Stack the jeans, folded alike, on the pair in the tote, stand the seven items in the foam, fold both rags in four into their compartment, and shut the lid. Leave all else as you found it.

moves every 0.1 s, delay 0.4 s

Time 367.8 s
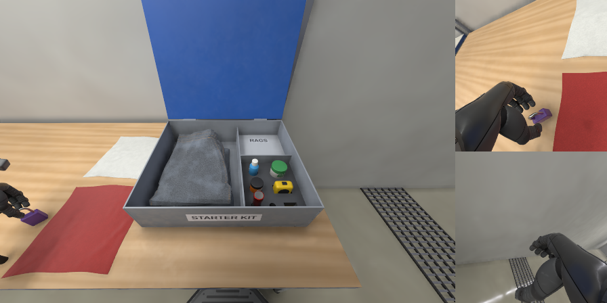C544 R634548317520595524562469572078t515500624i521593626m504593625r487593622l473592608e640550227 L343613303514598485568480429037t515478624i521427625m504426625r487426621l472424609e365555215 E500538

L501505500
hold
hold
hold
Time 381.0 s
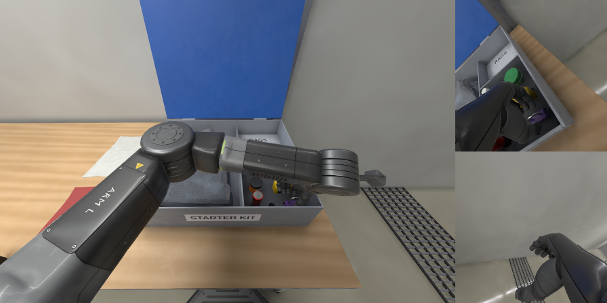C545 R633548317520595524562469572078t515500624i521593626m504593625r487593622l473592608e638550227 L553605308499598483496482402033t515476624i521431625m504426626r487430622l473428609e474552304 E500538

L461485505e466477503
L457489507502500500500t500501500e461484503
L455491507e458492503
L453492507501500500500e457495501
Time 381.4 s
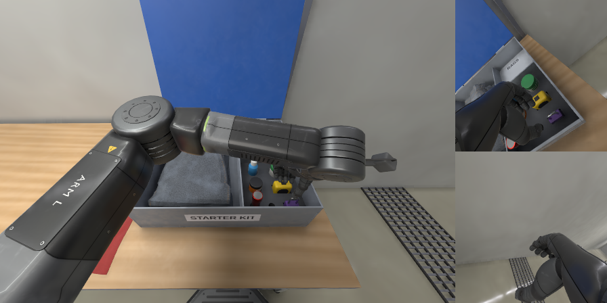C544 R633548317520595524562469572078t515500624i521593626m504593625r487593622l473592608e638550227 L546591310500599489494489401038t515479624i521427625m504426625r487426622l473424609e467540305 E500538

L450493506501499501500
L449493507
L449496507501499500500
L451497507502500500500
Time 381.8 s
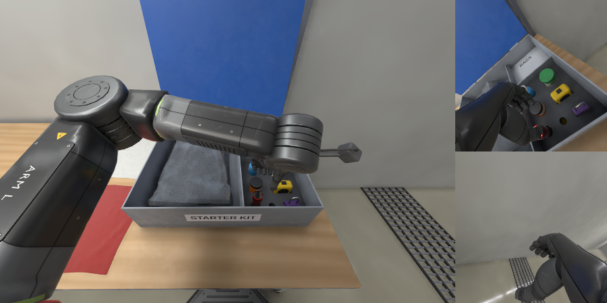C545 R633548317520595524562469572078t515500624i521593626m504593625r487593622l473592608e639550227 L529586312500600492494492401042t515482624i521425625m504424625r487424622l473423609e451532306 E500538

L451498506e453501487
L452499505501499501500e454502485
L452499505501497500500e455504482
L452500504501497500500e455505479
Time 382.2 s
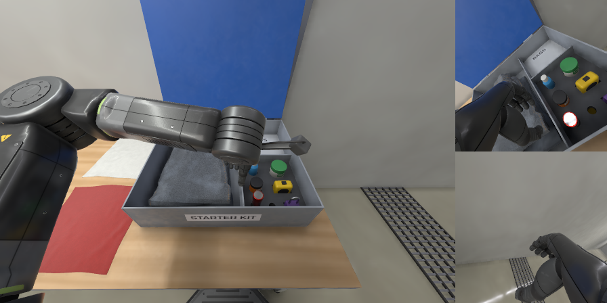C545 R633548317520595524562469572078t515500624i521593626m504593625r487593622l473592608e639550227 L509584316500600494495494400042t515482624i521425625m504424625r487424622l473423609e431532305 E500538

L452498503501498500500
L451500502501498501500
L451499502501498500500
L452499501501498500500
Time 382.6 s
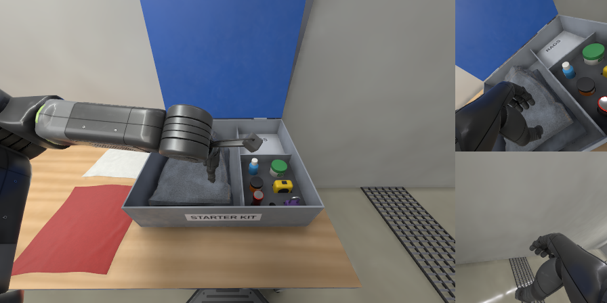C545 R634548317520595523562469572078t515500624i521593626m504593625r487593622l473592608e639550227 L492584318500600495497495400042t515482624i521425625m504424625r487424622l473423609e411534299 E500538

L452499500501497500500
L452500499501497501500
L451500499501498500500
L452500499501498500500
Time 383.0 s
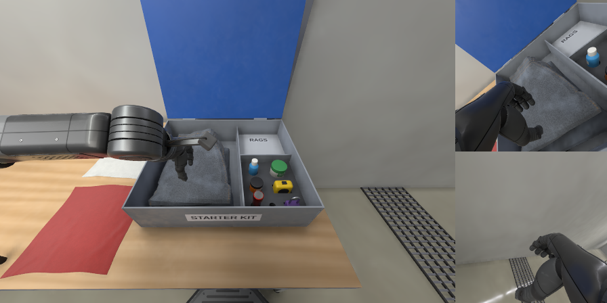C545 R634548317520595524562469572078t515500624i521593626m504593625r487593622l473592608e639550227 L472584319500600497500497400042t515482624i521425625m504424625r487424622l473423609e392537288 E500538

L452499499501497500500
L453499498501497501500
L453500497501497500500
L453501495500497500500
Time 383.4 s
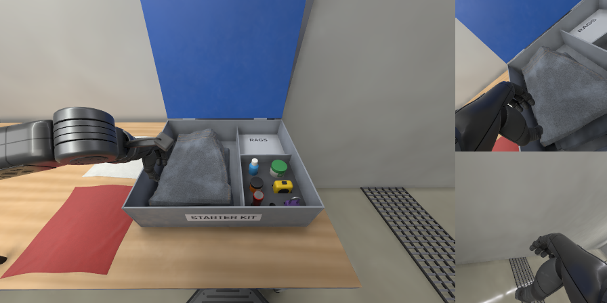C545 R634548317520595524562469572078t515500624i521593626m504593625r487593622l473592608e639550227 L450584319501600499503499400042t515482624i521425625m504424625r487424622l473423609e377542271 E500538

L453501493500497500500
L453500491500496500500
L453500490500496500500
L453501489500497500500
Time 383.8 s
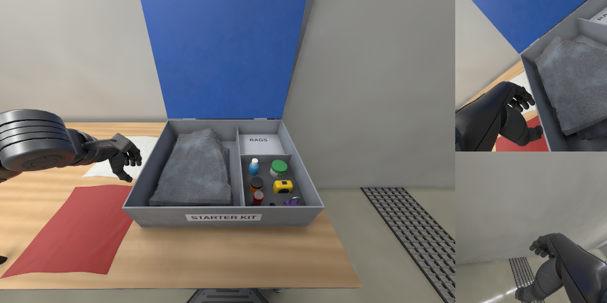C545 R634548317520595524562469572078t515500624i521593626m504593625r487593622l473592608e639550227 L432584318501600500508500400042t515482624i521425625m504424625r487424622l473423609e368548253 E500538

L453502487500497501500
L453502485500496501500
L455502484500496500500e503510462
L456502484500497500500e505512465
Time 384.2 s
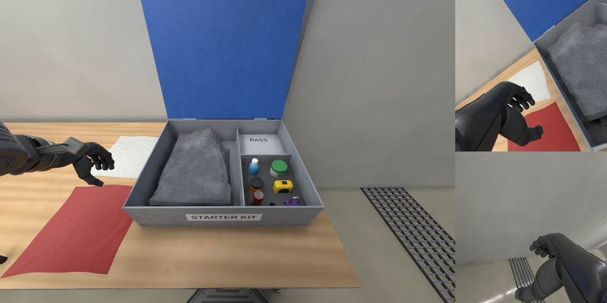C545 R634548317520595524562469572078t515500624i521593626m504593625r487593622l473592608e639550227 L413584315501600500512500401042t515482624i521425625m504424625r487424622l473423609e364552234 E500538

L456503483500497500500
L457503482499497500500
L458503481500497500500
L458503479500497500500
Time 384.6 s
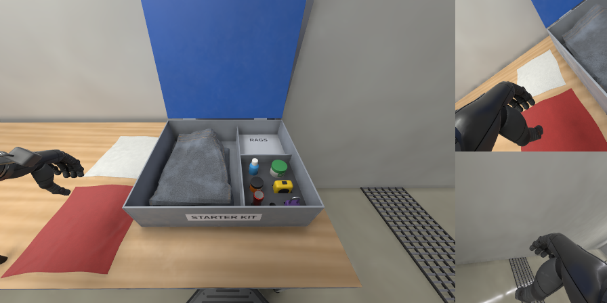C545 R634548317520595524562469572078t515500624i521593626m504593625r487593622l473592608e639550227 L394585309500600500517500401042t515482624i521425625m504424625r487424622l473423609e365555217 E500538

L458503477e510508473
L459503475499498501500e510509476
L460504473499498501500e511510476
L462505472500498500500e511509479
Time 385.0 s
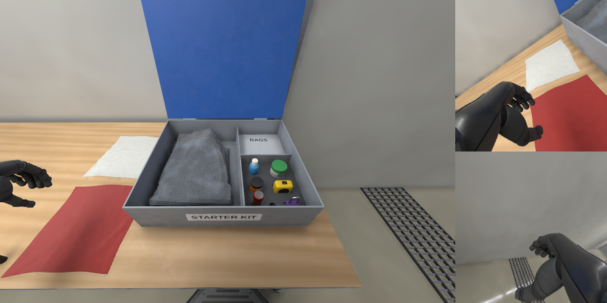C545 R634548317520595524562469572078t515500624i521593626m504593625r487593622l473592608e640550227 L376587301501600500521500402042t515482624i521425625m504424625r487424622l473423609e368559204 E500538

L464506472500498500500e511508480
L466508473500498500500e511506481
L470511475e509506486
L476515479
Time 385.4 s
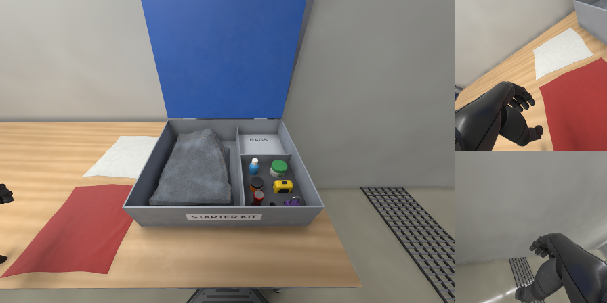C545 R634548317520595524562469572078t515500624i521593626m504593625r487593622l473592608e640550227 L359588290500600500524500403042t515482624i521425625m504424625r487424622l473423609e372562193 E500538

L484516485
L490515489
L494510494
hold
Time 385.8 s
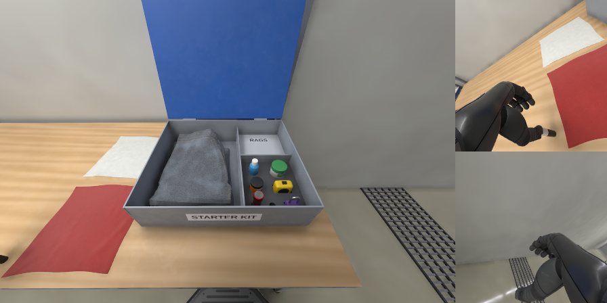C544 R634548317520595524562469572078t515500624i521593626m504593625r487593622l473592608e640550227 L346593279501600500526500403042t515482624i521425625m504424625r487424622l473423609e376566187 E500538

L500501500
hold
hold
L500499501
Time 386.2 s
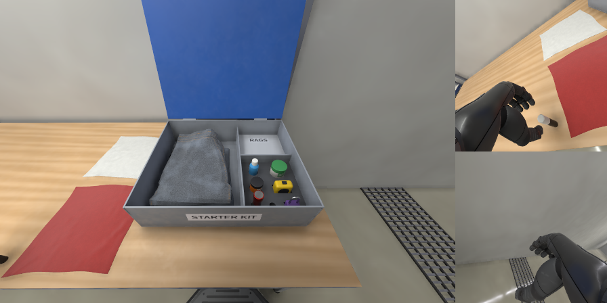C544 R634548317520595524562469572078t515500624i521593626m504593625r487593622l473592608e640550227 L342598275501600500526500403042t515482624i521425625m504424625r487424622l473423609e379567183 E500538

hold
L500499502
L501500503
hold
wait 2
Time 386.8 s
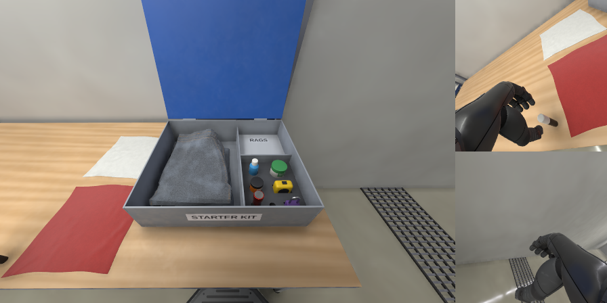C544 R634548317520595524562469572078t515500624i521593626m504593625r487593622l473592608e640550227 L342598274500600500526500403042t515482624i521425625m504424625r487424622l473423609e379567183 E500538

L500503501t500496500i500504500m500504500r500504500l500503500
L500507500t500495499i500502500m500501500
L500511500500499500500t500498500m500501500r500502500l499501500
L501513500t500497500i500501500m501500500r500501500l499501500
L501514500t500491499i499505500m500503500
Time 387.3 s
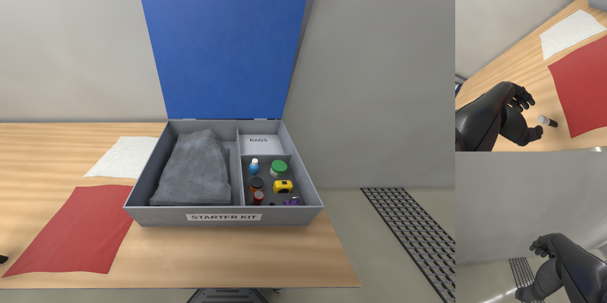C544 R634548317520595524562469572078t515500624i521593626m504593625r487593622l473592608e640550227 L342598275500600500526500403042t515482624i521425625m504425625r487424622l473423609e379567183 E500538

L500514500t499500500i499500500m500500501l500501500e503506498
L500512501499500501500t500493499i500504500m500503500
L500509501t500505501i500499500m500501500
L501505501
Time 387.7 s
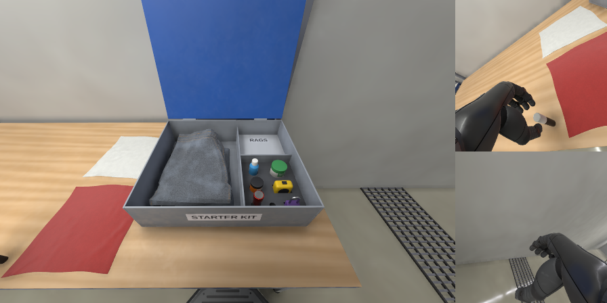C544 R634548317520595524562469572078t515500624i521593626m504593625r487593622l473592608e640550227 L343603275501600500527500404036t515477624i521428625m504426625r487428622l472425609e379568182 E500538

Li500498500
hold
hold
Lt500494500i500504500m500505500r500506500l500505500
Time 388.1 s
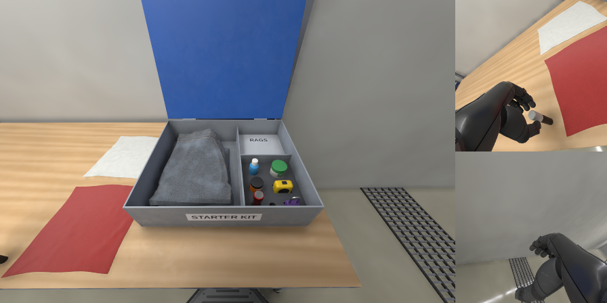C544 R634548317520595524562469572078t515500624i521593626m504593625r487593622l473592608e640550227 L342608274500600499527500404030t515474624i521430625m504429625r487428622l472426609e380569182 E500538

hold
Li500504500m500505500r500506500l500505500
Lt500495500i500504500m500505500r500506500l500505500
Lt500496500i500504500m500505500r500506500l500505500
Lt500496500i500504500m500505500r500506500l500505500
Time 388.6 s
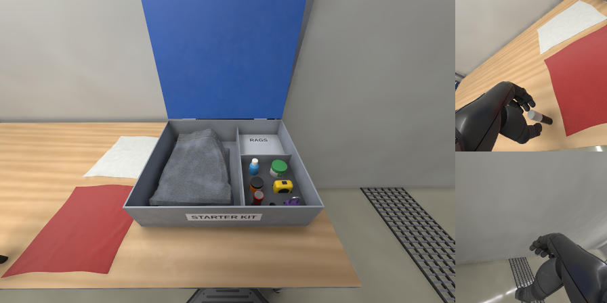C544 R634548317520595524562469572078t515500624i521593626m504593625r487593622l473592608e640550227 L343608274500600499527500404030t515475625i521430625m504431625r487431622l472428609e380569182 E500538

Lt500495500i500504500m500505500r500506500l500506500
Lt500495500i500504500m500505500r500506500l500506500
Lt499500500i500505500m500501500r500506500l500506500
Lt500497499i500501500m500501499r500502500
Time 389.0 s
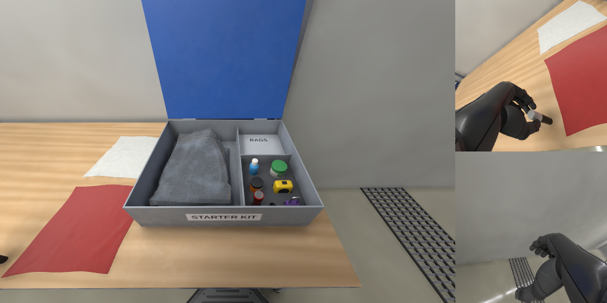C544 R634548317520595524562469572078t515500624i521593626m504593625r487593622l473592608e640550227 L343608274500600499527500404018t515469625i521436625m504437625r487438622l472434609e380569182 E500538

Lt500491497i500502499m500502499
Lt501485495i500504498m500504498
Lt501484495i500507498m500505498
Li500508498
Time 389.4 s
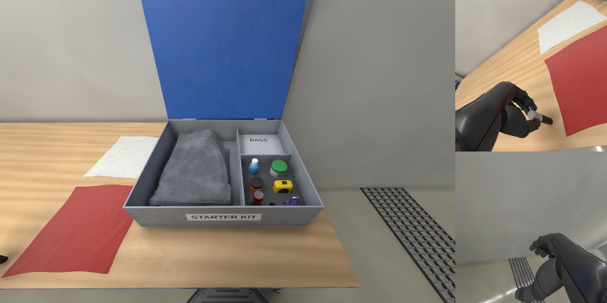C544 R634548317520595524562469572078t515500624i521593626m504593625r487593622l473592608e640550227 L342608274500600500527500404014t515468625i521439626m504440626r487445622l472441609e380569182 E500538

Lt501487496m501506498
Li499508497
L500500501t500492498i499506498m501505498
hold
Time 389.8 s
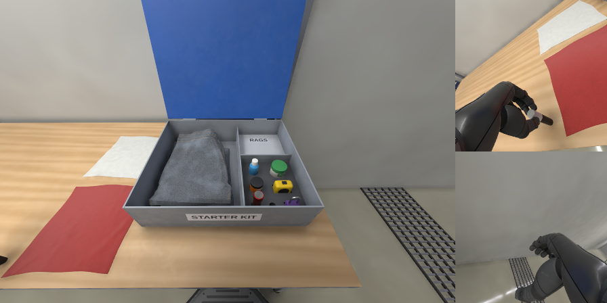C544 R634548317520595524562469572078t515500624i521593626m504593625r487593622l473592608e640550227 L343608274500600499527500404011t516465624i521438625m503440626r487445622l472443609e380569182 E500538

Li499505498
Lt501490497
hold
hold
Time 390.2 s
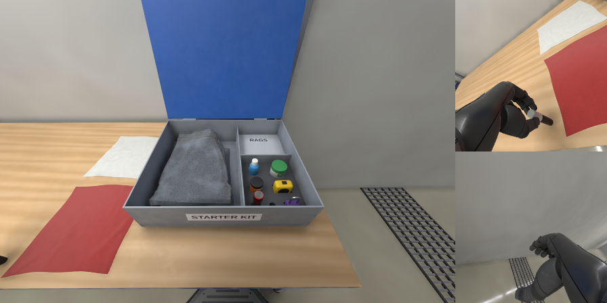C544 R634548317520595524562469572078t515500624i521593626m504593625r487593622l473592608e640550227 L342608274500600500527500404012t515465624i521439625m504440626r487445622l472443609e380569182 E500538

Lt501489497
Li500506498
hold
hold
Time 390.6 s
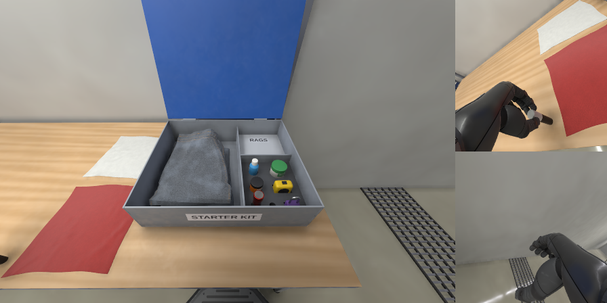C544 R634548317520595524562469572078t515500624i521593626m504593625r487593622l473592608e640550227 L342608274500600499527500404012t516466624i521439625m504440626r487445622l472443609e380569182 E500538

L501493501t500488496
L501485502
L502476502501500500500i500507498
L503470503501501499500t501488496
L507467507500503499500m500506498e494496508
L512467513500505500500
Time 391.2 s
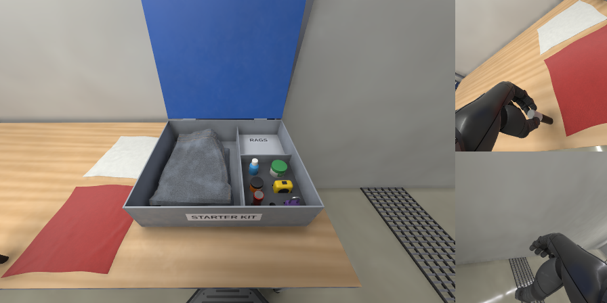C544 R634548317520595524562469572078t515500624i521593626m504593625r487593622l473592608e640550227 L343607274500600499527500404011t516465624i521439625m504440626r487445622l472443609e380569182 E500538

L520470520500507500500t501488496
L527473526499508500500i499508498
L533475530499508500500
L535478531500508500500
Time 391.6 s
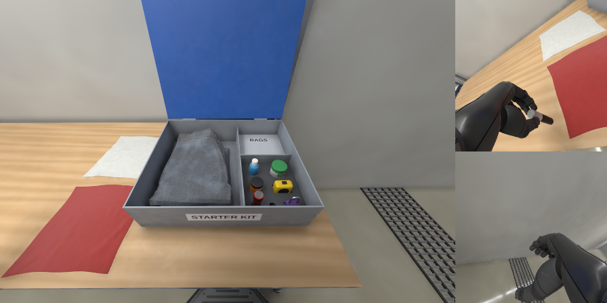C544 R634548317520595524562469572078t515500624i521593626m504593625r487593622l473592608e640550227 L344596276500600500525500403011t516465624i522438625m504440626r487445622l472443609e378567183 E500538

L535481528500509500500t500490497i499506498e488496524
L534484525500510500500t500492497m501505498
L535485523500511500500
L537486522500511499500i500505498
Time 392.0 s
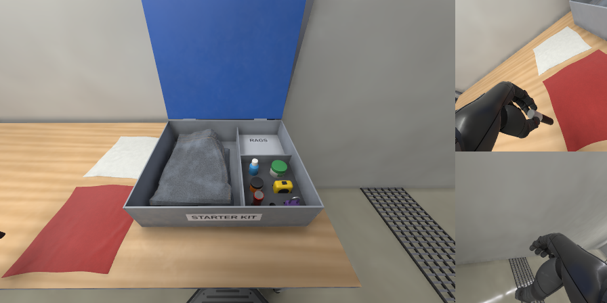C544 R634548317520595524562469572078t515500624i521593626m504593625r487593622l473592608e640550227 L354585285500600500515500401011t516465624i521439625m503440626r487445622l472443609e374563191 E500538

L538487521500511499500t500490497m500504498
L540487521500512500500
L540488520500512500500
L542489520500512499500i499505499
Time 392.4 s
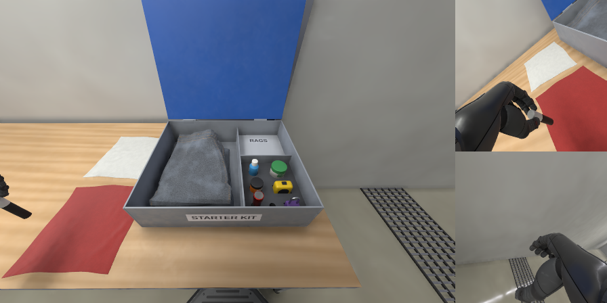C544 R634549317520595524562469572078t515500624i521593626m504593625r487593622l473592608e640550227 L368578295500600500501500400012t516466624i521439625m504440626r487445622l472443609e369561201 E500538

L543490519500512499500t501489497m501505498
L544491517500512500500
L543492515500511500500i499506498
L543493514501511500500
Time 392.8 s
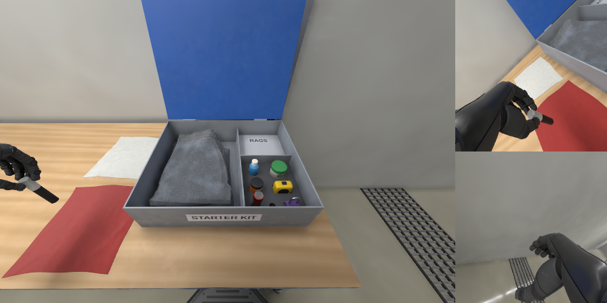C544 R634549317520595524562469572078t515500624i521593626m504593625r487593622l473592608e640550227 L384573303500600500485500401011t515466624i521439625m504440625r487445622l472443609e366557211 E500538

L543495512501512500500i500507498
L543496510500512499500t500488497
L543498508500512499500
L542499506500512500500
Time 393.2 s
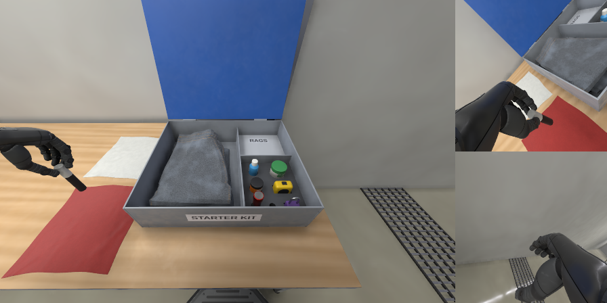C544 R634549317520595524562469572078t515500624i521593626m504593625r487593622l473592608e640550227 L400570309500600500470500405011t516465624i521438625m504440625r487445622l472443609e364554223 E500538

L542500505500512500500t501487496
Re500501500 L543499505500511500500e507490531
L544499505500511499500i499507497m500506497
L544499504500512499500
